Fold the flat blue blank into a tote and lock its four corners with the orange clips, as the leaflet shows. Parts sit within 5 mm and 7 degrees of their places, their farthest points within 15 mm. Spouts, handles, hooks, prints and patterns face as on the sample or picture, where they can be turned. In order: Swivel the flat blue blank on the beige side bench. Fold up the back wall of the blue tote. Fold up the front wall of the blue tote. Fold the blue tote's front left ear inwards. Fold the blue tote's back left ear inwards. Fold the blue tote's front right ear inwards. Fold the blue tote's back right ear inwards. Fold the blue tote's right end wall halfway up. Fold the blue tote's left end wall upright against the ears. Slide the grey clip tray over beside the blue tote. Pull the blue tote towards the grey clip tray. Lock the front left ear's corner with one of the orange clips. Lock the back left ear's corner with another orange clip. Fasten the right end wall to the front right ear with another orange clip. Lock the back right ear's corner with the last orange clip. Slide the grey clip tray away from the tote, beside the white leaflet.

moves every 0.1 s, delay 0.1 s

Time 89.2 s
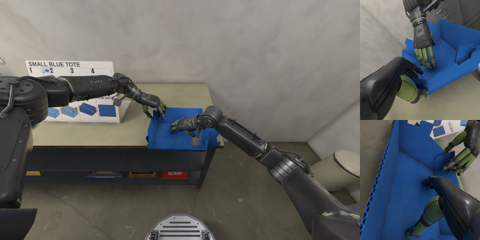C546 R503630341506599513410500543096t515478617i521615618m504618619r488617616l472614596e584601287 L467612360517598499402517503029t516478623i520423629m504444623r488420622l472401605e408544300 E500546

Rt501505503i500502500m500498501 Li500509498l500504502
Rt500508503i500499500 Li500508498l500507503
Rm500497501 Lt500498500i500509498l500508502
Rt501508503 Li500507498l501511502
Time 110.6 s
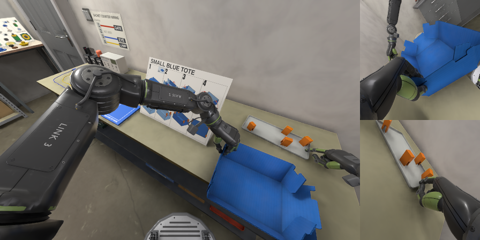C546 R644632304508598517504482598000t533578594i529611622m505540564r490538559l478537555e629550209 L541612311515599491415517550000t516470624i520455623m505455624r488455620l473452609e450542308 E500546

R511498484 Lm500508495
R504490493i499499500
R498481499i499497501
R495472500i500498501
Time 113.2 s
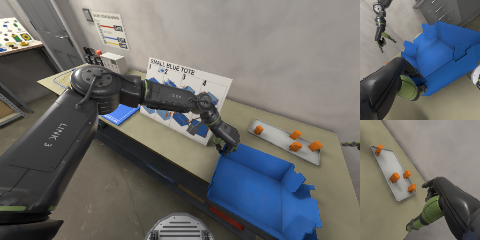C546 R646603297508598517507483598072t515488623i515606624m506544574r490539565l479539559e621545193 L541612311515599491415517550000t516470624i520455624m504455624r488455621l473452609e449542308 E500546

L491499503500499500500 B498496493
L489499504500498500500 B498495490
L487499505500497500500 B497495488
L484499506500497499500 B497494487
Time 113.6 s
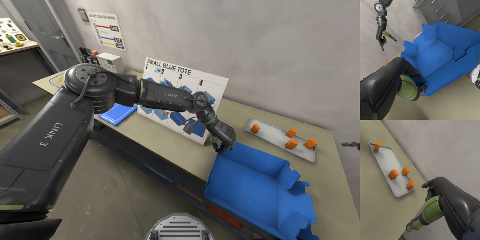C546 R646603297508598517507483598073t515487623i515606624m506544574r490540566l479539559e622545193 L537612313514599491414517548000t516470624i520455624m504455624r488455621l473452609e446541308 E500546

L481499507500497499500 B497493485
L480499507500497500500 B496492484
L479499508500497500500 B496492482
L477499508500496500500 B495491481
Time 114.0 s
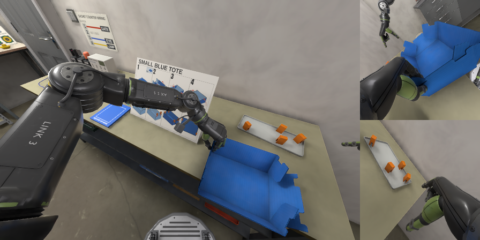C546 R646603297508598517507483598073t515487623i515606624m506544574r490540566l479539559e622545193 L530612316515598492412517544000t516470624i520455624m504455624r488455621l473452609e439540308 E500546

L475499508500496500500 B495490479
L474499508500496500500 B495490478
L473499508500496500500 B495489477
L472499508500495500500 B495489477
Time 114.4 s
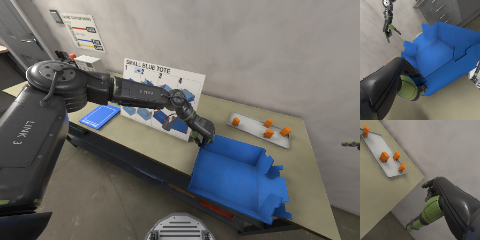C546 R646603297508598517507482598073t515487623i515606624m506544574r490540566l479539559e622545193 L520612320516599493409517538000t516470624i520455624m504455624r488455621l473452609e430539307 E500546

L471499507500495500500 B495489477
L471499507500495500500 B494489476
L470499507500495500500 B494489476
L471499506500495500500 B494489476
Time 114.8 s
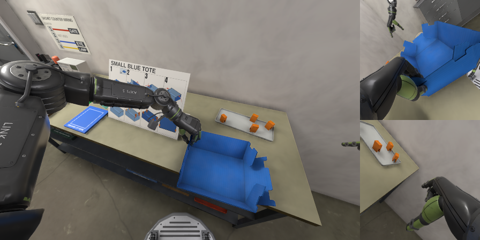C546 R646603297508598517507483598073t515487623i515606624m506544574r490540566l479539559e622545193 L508612323516599494407517532000t516470624i520455624m504455624r488455621l473452609e419538304 E500546

L471499505500496500500r501502499 B495489477
L472500505499496500500 B495489477
L473500504499496500500 B495490478
L473499504500496500500 B495490479
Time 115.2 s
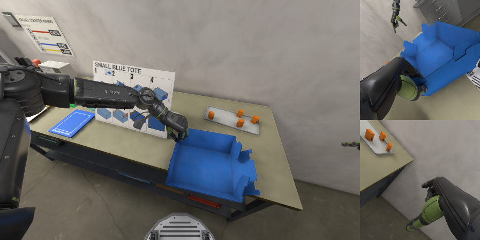C546 R646603297508598517507482598073t515487623i515606624m506544574r490540566l479539559e622545193 L495612325516599495405517525000t516470624i520455624m504455624r488455621l473452609e409538300 E500546

L474499503500496500500 B495490480
L476499502500496500500 B495491481
L479500502500497500500 B496492482
L480499502500497500500 B496493484
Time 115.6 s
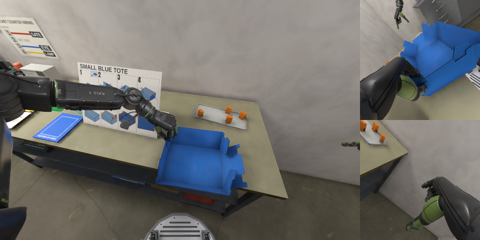C546 R646603297508598517507482598073t515487623i515606624m506544574r490540566l479539559e622545193 L485612327517599496403517519000t516470624i520455624m504455624r488455621l473452609e401538295 E500546

L481499502500497500500 B497493486
L484499501500497499500 B497494487
L487500500500498499500 B498495489
L489500500500498500500 B498496491
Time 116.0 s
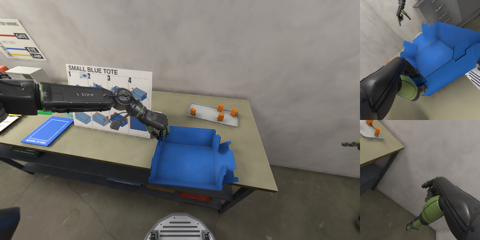C546 R646603297508598517507482598073t515487623i515606624m506544574r490540566l479539559e622545193 L477612328517598497403517515000t516470624i520455624m504455624r488455621l473452609e395538291 E500546

L491499501 B498497494
L493499501 B499498496
B500499498
hold
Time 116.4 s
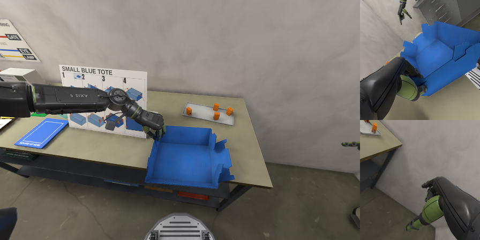C546 R646603297508598517507482598073t515487623i515606624m506544574r490540566l479539559e622545194 L473612328517599497402517513000t516470624i520455624m504455624r488455621l473452609e393538290 E500546

hold
hold
L499499499
hold
hold
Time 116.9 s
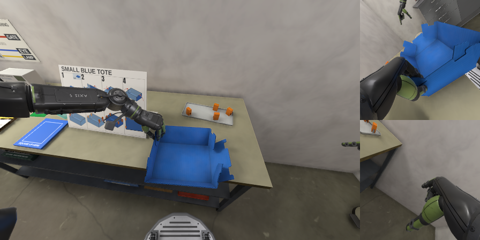C546 R646603297508598517507483598073t515487623i515606624m506544574r490540566l479539559e622545193 L473612328517599497402517513000t516470624i520455624m504455624r488455621l473452609e393538289 E500546

hold
R483498516499502500500t500517502i500488502 L507499505
R467497532498505499500e511489525 L515499511500501500500
R459498540497505499500t500515501i500487501e515499534 L519500514
R460497540497505500500t500510500i500489500e516510537 L519500514500501500500
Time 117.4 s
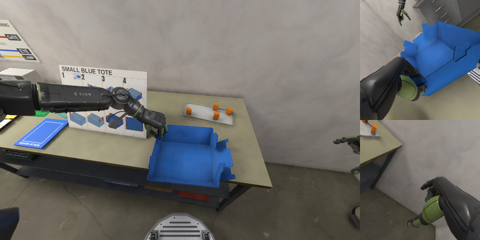C546 R640603303509598515511484598055t515500625i515596626m506544574r490540566l479539559e624543199 L477612330517599497402517514000t516470624i520455624m504455624r488455621l473452609e396538292 E500546

R461497539497506500500t500510500i500489500 L519499513500501499500
R461496538498506499500t500506500i500490500 L518499512500501499500
R461496538498506499500t500504500i500496500 L517499511501501499500
R461496537498506499500i500498500 L518499511501501499500
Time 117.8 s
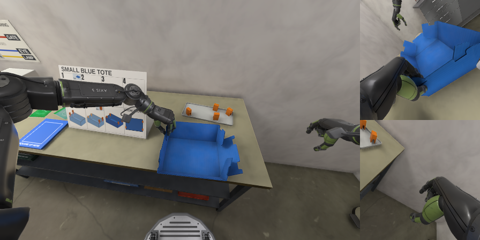C546 R623602320512599510519488597037t515511625i515583626m506544574r490540566l479539559e631548217 L485612336517599497403517515000t516470624i520455624m504455624r488455621l473452609e404540297 E500546

R461497537497506499500t501511499i501490499m500500498r500500499l500501499 L518499512500501500500
R461497537497506499500t500501500i500496500m500500499r499500500l500501500 L518499512500501500500
R461497538497505499500t501510499i501489499m500500498r500500499l500501499 L519499512
R462496537498505499500t499495500i499505500m500500501r500500501l501500501 L519499512501501499500
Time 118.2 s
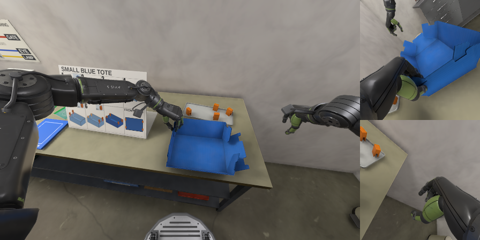C546 R606601336514599505528491596027t516518624i516575625m506544573r490540565l478539559e631556243 L493612341517599496403517517000t516470624i520455624m504455624r488455621l473452609e413542302 E500546

R462496537498505499500 L518499511500502499500
R461497537497506499500t499494500 L516499510500501500500
R461497537497506498500i500503500m500500501e468504557 L510500507500497500500
R461496537498505498500 L503499502501494499500
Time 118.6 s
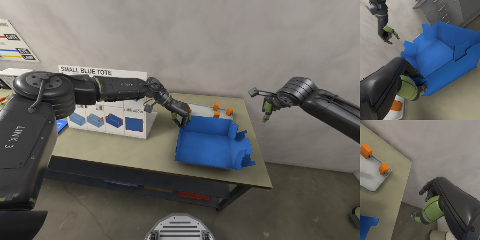C546 R590600352515599500536495593033t515514624i515579625m506544574r490540566l479539560e622562269 L501612347517599496403517519000t516470624i520455624m504455624r488455621l473452609e422544305 E500546

R462496536498505499500 L498499499501495499500
R463499536498505499500
R466502534498505499500
R469506530499504499500 L500499499500500500500
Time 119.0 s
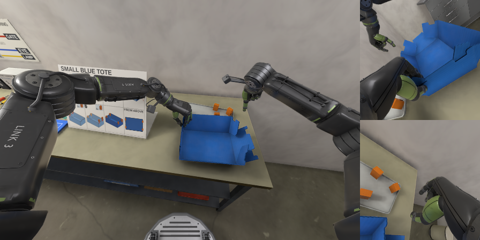C546 R574599368517598495543498590033t515514624i515580625m506543574r490540566l479539560e605562290 L502612347517598498402518513000t516470624i520455623m504455624r488455621l473452609e422543305 E500546

R472509527499503499500
R473511525500503499500
R474512524500503499500
R475513524500502500500
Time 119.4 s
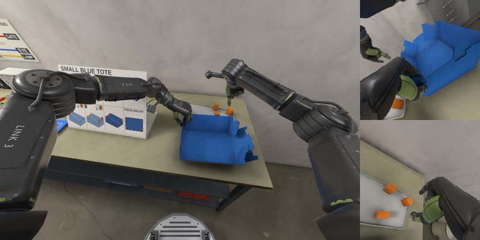C546 R561604381518598491548499588033t515514624i515580625m506544574r490540566l479539560e587563301 L502612347517599498402517513000t516470624i520455624m504455624r488455621l473452609e422543305 E500546

R476513524500502500500
R477512522500502499500
R485507513
hold
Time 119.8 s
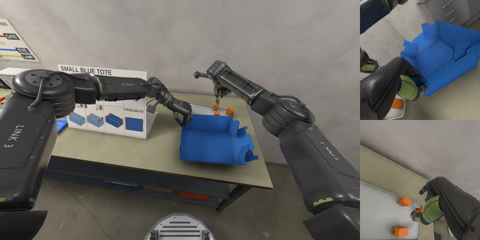C546 R551610391518598489551500586034t515514624i515580625m506544574r490540566l479539560e568564307 L502612347517598498402517513000t516470624i520455624m504455624r488455621l473452609e422543305 E500546

hold
hold
hold
R500499499
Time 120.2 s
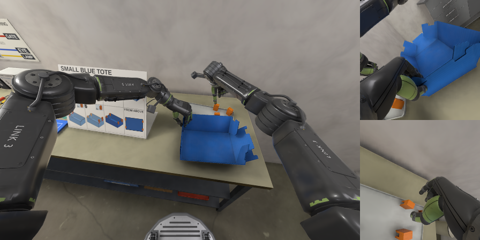C546 R550610392518598490551500586034t515514624i515580625m506544574r490540566l479539560e566564308 L502612347517598498402517513000t516470624i520455624m504455624r488455621l473452609e422543305 E500546

L499499498
L499499497
hold
hold
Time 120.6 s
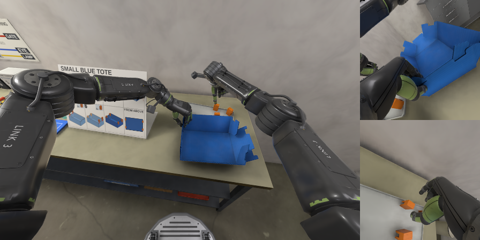C546 R550611392518598490551500586034t515514624i515580625m506544574r490540566l479539560e566564308 L502612347517598498402517513000t516470624i520455624m504455624r488455621l473452609e422543304 E500546

hold
R502508498500499500500t500506500i500495500
R503517497500497500500
R503518497i500495500
R501515498t500504500i500495500
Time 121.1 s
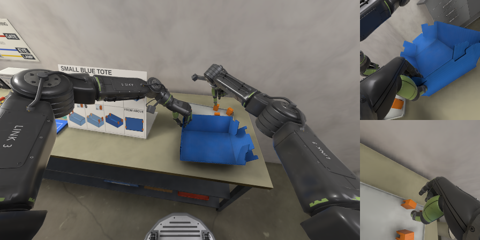C546 R551614392518598490550500587028t515517624i515577625m506544574r490540566l479539560e567566307 L502612347517598498402517513000t516470624i520455624m504455624r488455621l473452609e422543304 E500546

R500513498t500503500e497504500
R499512498t500503500i500496500e496502501
R500506499t500504500i500496500
Rt500504500i500496500
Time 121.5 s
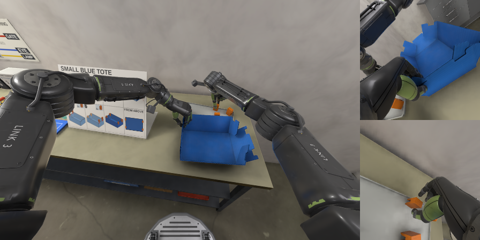C546 R551621392519598490549500587022t515521624i515572625m506543574r490540566l479539560e568568307 L502612347517598498402517513000t516470624i520455624m504455624r488455621l473452609e422543304 E500546

Rt500504500i500496500
Rt500504500i500495500
Rt500504500
Rt500504500i500495500
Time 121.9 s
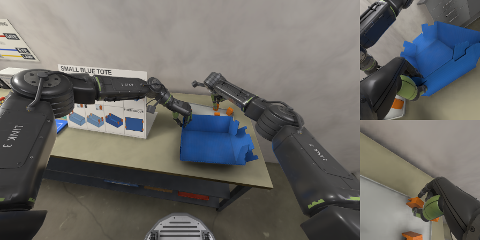C546 R551622392518598490549500587015t515526624i515568625m506543574r490540566l479539560e567568307 L502612347517598498402517513000t516470624i520455624m504455624r488455621l473452609e422543304 E500546

Rt500504500i500495500
R500496498t500504500i500495500
R500483498t500504500i500495500
R499469498t500504500i501495500
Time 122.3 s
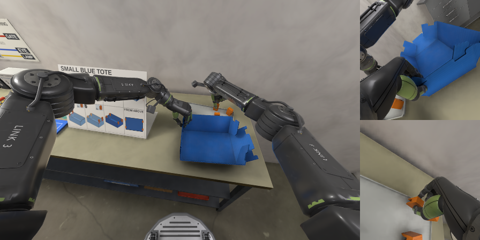C546 R551621392518598490549500587008t515530624i515562626m506543574r490540566l479539560e568568307 L502612347517598498402517513000t516470624i520455624m504455624r488455621l473452609e422543304 E500546

R498460496t500506498i501494498 L499499499500500500500
R498457494t501518494i503482493m500500497r500500498l500500498
R496456490t503529487i505472486r500500497
R494458487499499500500t504532485i506470484m500500497l500500497
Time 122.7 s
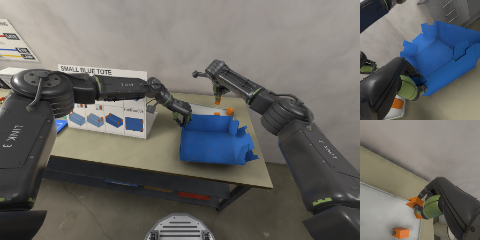C546 R551606391518598490549499587005t515532624i516559625m506544574r490540566l479539559e570562307 L502612347517599497402517513000t516470624i520455624m504455624r488455621l473452609e422543304 E500546

R493466483499496500500t504532485i506469484m500500497r500500497
R492476480500492500500t504531486m500500497r500500497l501500497 Lt502472489r500501500
R490485477500487500500m500500497e523496493 Le501503501
R490490476500483499500m500500497r500500497l501501498
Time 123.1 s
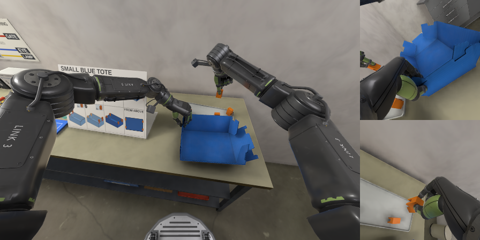C546 R548592384519598491543500590003t515534624i516559625m506544570r490540562l479539556e576557306 L502612347517599497402517513000t516470624i520455624m504455624r488455621l473452609e422543304 E500546

R489494474500481499500m500500497l500500498
R488497473500481499500m500500497r500500497l500500498
R488499473500482500500
R488500473500482500500m500500497r499501498l500501498
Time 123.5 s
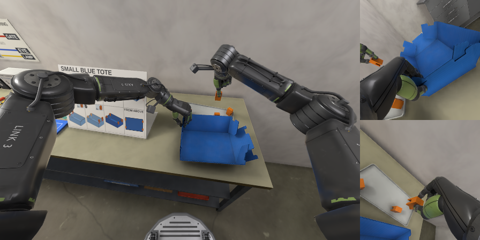C546 R543589374522598498518499598003t515533624i516559625m506544566r491540559l479540553e586557302 L502612347517599497402517513000t516470624i520455624m504455624r488455621l473452609e422543305 E500546

R488499473500481499500
R488499473500481499500
R488499473500482500500t505531486m500501499r500501499l500501499e516500490
R488499473500482500500
